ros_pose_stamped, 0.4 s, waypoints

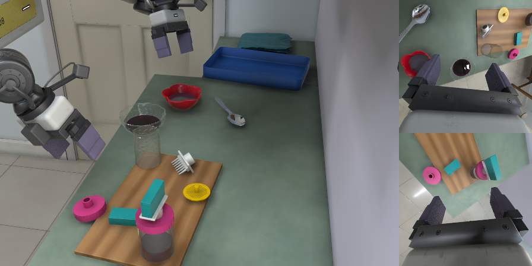R 402 -385 246, 42 21 -88, 87 -37 33, 94. L 474 96 252, 29 -32 -90, -36 -91 21, 94. Base. Camera 747 -1005 690, -16 84 -53, 98 18 -1
right_pose: {position: {x: 0.4023, y: -0.3850, z: 0.2455}, orientation: {x: 0.791, y: 0.562, z: 0.240, w: 0.037}}
right_gripper: {position: 0.0940}
left_pose: {position: {x: 0.4741, y: 0.0959, z: 0.2516}, orientation: {x: 0.961, y: -0.164, z: 0.174, w: 0.139}}
left_gripper: {position: 0.0940}
base: {forward: 0.0000, left: 0.0000, turn_left: 0.000}

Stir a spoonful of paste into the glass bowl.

right_pose: {position: {x: 0.4067, y: -0.3850, z: 0.2469}, orientation: {x: 0.790, y: 0.562, z: 0.241, w: 0.038}}
left_pose: {position: {x: 0.4786, y: 0.0960, z: 0.2534}, orientation: {x: 0.961, y: -0.165, z: 0.175, w: 0.139}}
base: {forward: 0.0028, left: 0.0000, turn_left: 0.000}
